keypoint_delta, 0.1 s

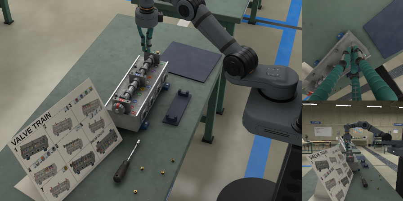R -13 1148 1675, 0 100 0, 39 0 92, 11. Base. Camera 1320, 0 66 75, 100 -1 0

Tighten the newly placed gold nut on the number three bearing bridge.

R501500500496500491504500509 B500500500
